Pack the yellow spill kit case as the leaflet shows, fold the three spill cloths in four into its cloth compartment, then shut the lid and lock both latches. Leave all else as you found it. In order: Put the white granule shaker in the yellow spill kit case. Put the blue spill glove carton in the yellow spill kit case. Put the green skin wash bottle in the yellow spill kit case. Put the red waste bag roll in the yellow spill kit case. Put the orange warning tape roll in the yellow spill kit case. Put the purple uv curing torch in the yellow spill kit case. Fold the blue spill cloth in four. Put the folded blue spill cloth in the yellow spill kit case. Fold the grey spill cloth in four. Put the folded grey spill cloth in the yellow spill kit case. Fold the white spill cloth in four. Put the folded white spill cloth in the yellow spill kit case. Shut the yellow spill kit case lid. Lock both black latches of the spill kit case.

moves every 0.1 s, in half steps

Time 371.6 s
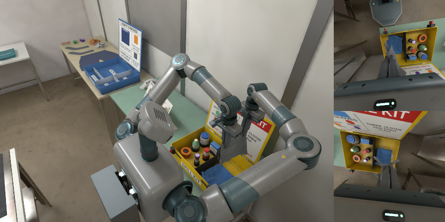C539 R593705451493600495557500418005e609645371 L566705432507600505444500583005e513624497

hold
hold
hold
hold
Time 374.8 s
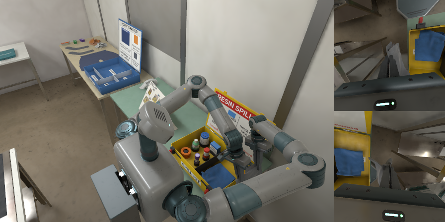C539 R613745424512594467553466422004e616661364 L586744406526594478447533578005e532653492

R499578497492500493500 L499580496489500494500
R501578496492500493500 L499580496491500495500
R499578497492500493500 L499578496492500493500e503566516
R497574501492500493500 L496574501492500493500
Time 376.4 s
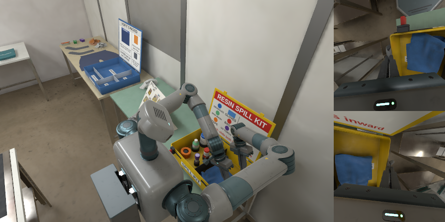C539 R603771439517590460552458425004e608678387 L576770421531590470449542575005e522676510

R476510532 L474510531
R476510532 L474512531
R476510532 L474512531
R477512530 L477514530
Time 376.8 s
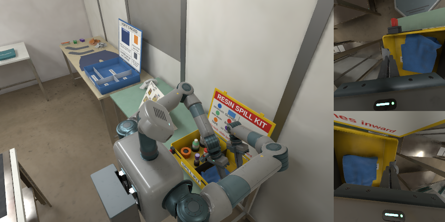C539 R600773445517590460551458425004e605680393 L572773426531590470449542575005e517677515

R477514530 L478516528
R478518526 L478518526e476506519
R481520525 L479520524
R481522523 L481522523
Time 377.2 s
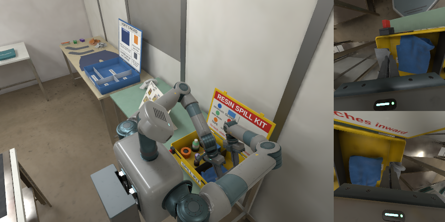C539 R596776449517590460551458425004e601683398 L569776431531590470449542575005e513679518

R484522522 L482522521
R482524521 L483524519
R485524518 L483524519
R486520516 L486522516
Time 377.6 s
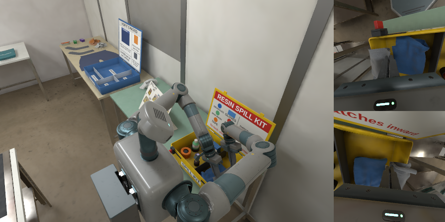C539 R594780453517590460552458425004e598687402 L567780435531590470449542575005e509682521

R489516513 L487518513
R491512507 L490512509
R494508504 L494508504
L497504501
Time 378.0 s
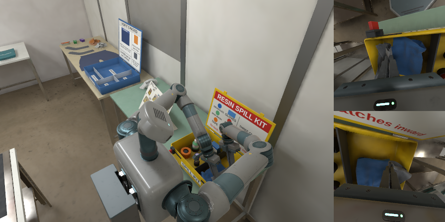C539 R592782455517590460552458425004e596689404 L565782436531590470449542575005e507684522

hold
hold
hold
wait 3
R497500501 L496500499
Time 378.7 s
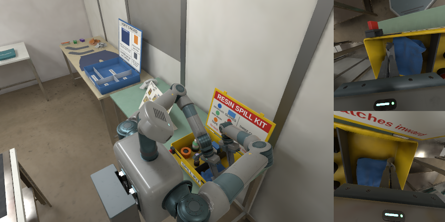C539 R592782455517590461552458425004e596689404 L565783437531590470449542575005e507684522

R494504504 L494502504
R490508511502500501500 L488508511502500501500
R485514518 L483512518
R483516524503502503500 L480516523503500503500
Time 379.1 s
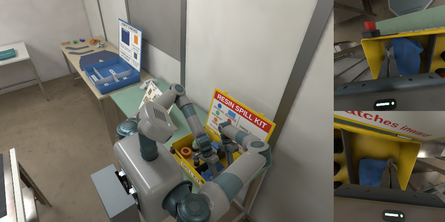C539 R591784457517591461552458425004e595690406 L564784439531591471449542575005e506684523

R481518525 L478518526503500503500
R480520527505500504500 L478520526503500503500e487500506
R481522525506500502500 L479522524505500504500
R481522523506500502500 L480522523505500504500
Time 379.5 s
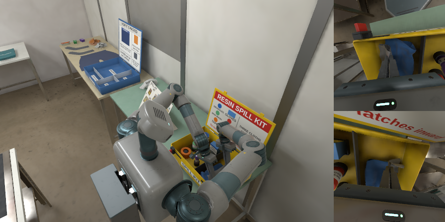C539 R588788462514592463552461424004e591693409 L561787444529592473448539576005e503685525

R481522523506500502500 L480524523505500504500
R481522523507500505500 L481524523505500504500
R483522524507500505500 L481522523507500505500
R484522522507500505500 L483522519507500505500
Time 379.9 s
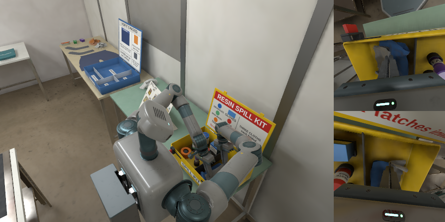C539 R585792467512593466553465423004e589696411 L558792448527593475447536577005e501686526

R483520519508500503500 L483520518507500505500
R486518516508500503500 L485518518
R487516514 L486516516505500504500
R490512511504500501500 L490512511
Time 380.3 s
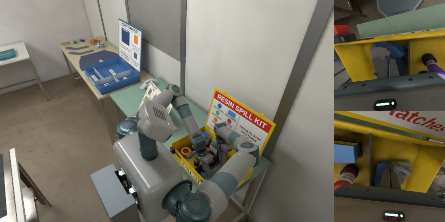C539 R582795470511594469553468422004e587699412 L555795451525594478446532578005e500687527

R493508508504500501500 L491508507504500501500
L495504502
R498500499 L496502499502500501500
hold
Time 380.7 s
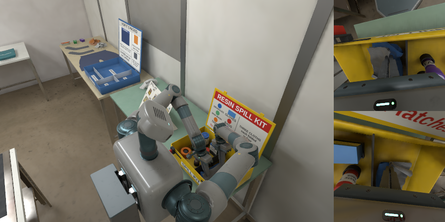C539 R582796471510595470553469421004e586700413 L555796452525595479446531578005e500687527

hold
hold
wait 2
R499498497500500500526 L499498497500500500525
hold
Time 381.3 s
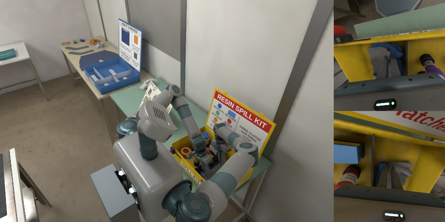C539 R582796471510595470553469421027e586700413 L555796452525595479446531578025e500687527

hold
hold
R499498496
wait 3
R499494497 L499494497
R498490499 L498490499
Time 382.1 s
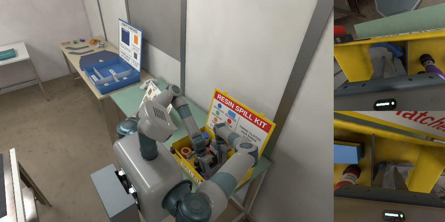C539 R582796471510595470553469421030e586700413 L555796452525595479446531578030e500687527

R496482501500498500500 L496482501
R495474502 L495474502e500474500
R492462506 L492464506
R490452509 L490454509
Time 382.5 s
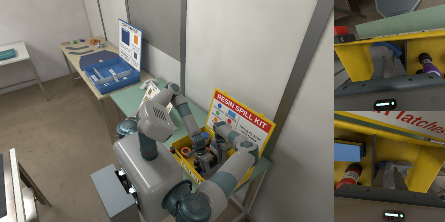C539 R581793472510595470554469422030e586698413 L554792453525595479446531578030e499684527

R489446513 L489448513
R487444513 L489444513
R490442511 L489442513502500501500
R493436508501500503500 L491438507504500501500
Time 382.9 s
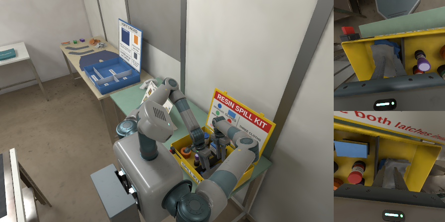C539 R579784474511595470554469422030e586693414 L552784456525595479446531578030e495676529

R496422501507500505500 L496422501507500505500e506426487
R502404494510500508500 L502406494510500508500e519404477
R506392487514500509500 L506392487513500511500e529390466
R508388484515500512500 L508388484515500512500e529390459
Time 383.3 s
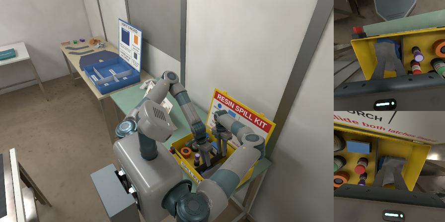C539 R579770474508596474555474421030e591684410 L552770456522596484445526580030e497663527

R507390486515500512500 L506392483515500512500e526396456
R505398487513500511500 L503400486514500509500e519408456
R503418491510500508500 L502420488512500508500
R503442492507500505500 L501442492
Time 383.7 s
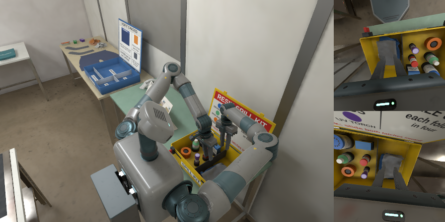C539 R581753473502598482556484419030e598674402 L553753454517598492444516581030e500646520

R502468494 L500468494505500504500
R499484496
L501494498
hold
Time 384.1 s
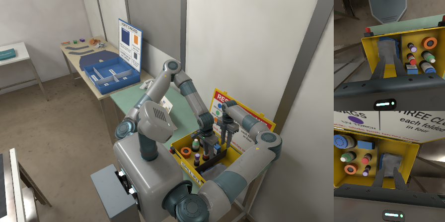C539 R581749472501599484557486419030e599672401 L553749453515599494444513581030e501643518

hold
hold
hold
R503494491502498501510 L495494502500496500510
R507490479504496501500 L492488510501492503500
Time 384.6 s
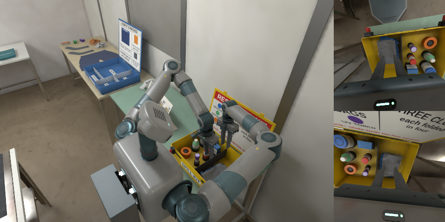C539 R581749472501599484557486419041e599672400 L554749453515599494443514581037e500643518

R516478461508490503500 L486476523502484507500
R522468442509484503500 L480464533501476509500
R530456426514480503500 L474450546502466513500
R535450412516476503500 L471442553504460514500e450462510
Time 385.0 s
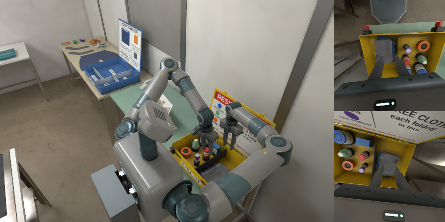C539 R584745465501599489563491423040e606669390 L551744459511599496434511574040e495639520

R535446406516474503500 L475440559503456516500e454462505
R531446403516472503510 L483442555503456516500
R524452413514474503500 L492452548504454514500
R517460427515474501500 L500462538502454511500
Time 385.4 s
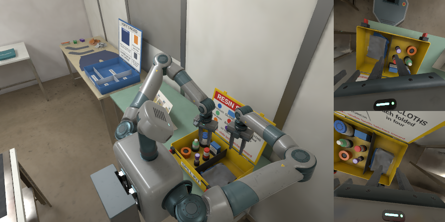C539 R590737450501600498574499433050e615664370 L548735468503600499417503555040e488633521

R510472446513474500500 L507472528502452507500
R506476460513474498500 L511480518501450503500
R503480467511474498500 L512484515500450500500e502484488
R500482468512474496500 L511486512500450500500
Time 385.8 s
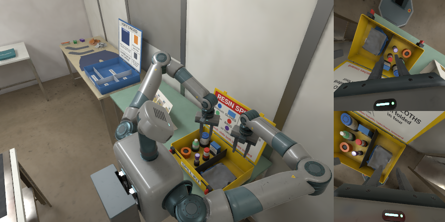C539 R592733442501600506583503444050e618664357 L549731472500600500405500530040e486631520

R498482468512474496500 L513486511500450500500
R498482468514474496500 L513486511500450500500
R498482468514474496500 L518488510500452500500
R497482467512474496500 L518488510500452500500
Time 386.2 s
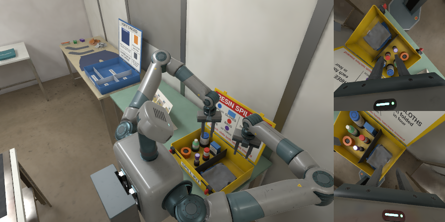C539 R592730437502599514590505458050e620664348 L552729475500600500400500502040e486628518

R496482469512474496500 L519490511500452500500
R496482469512476496500e504500444 L519488511500450500500e512486483
R496482469513476498500 L519490511500450500500
R494482468513474498500 L522488510501450498500
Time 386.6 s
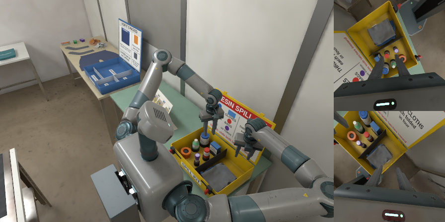C539 R591727432502598522596505471050e621664338 L555728477500600499403500474040e488626516

R495482466511474498500 L522488510501450498500
R495482466512474496500 L522488510503450499500e514514503
R494482468512474496500 L522490510500450500500
R494482468514474496500 L522490510500452500500
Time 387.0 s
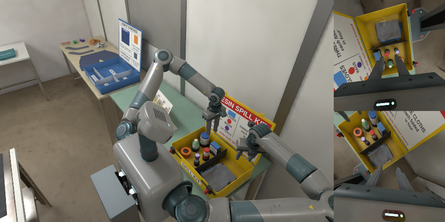C539 R591724427500596529599504486050e621665328 L559726478500600500415500448040e489626515

R495482471514474496500 L521490512500452500500
R494482468514474496500 L521490512500452500500
R495482466512474496500 L520488509500450500500
R494482468511476498500 L522488510500450500500e515500493
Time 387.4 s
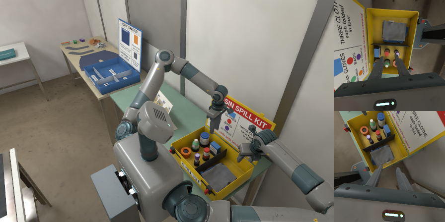C539 R591722422497593536600503502050e620668318 L563725480500600500433500426040e491625514

R495482471511478498500 L519490511501454498500e515512501
R494486475510480497500 L516492510501460498500e514514503
R494488481507484498500 L510494508500470500500
R494490487505488498500 L507494505500480500500
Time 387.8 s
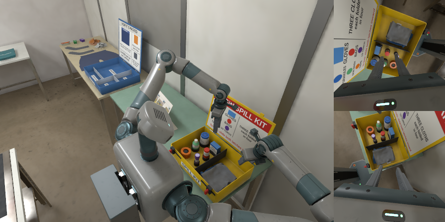C539 R590719417494591541599501513050e618669309 L567723482500600500452500412040e493626514

L503496503500488500500
hold
hold
hold
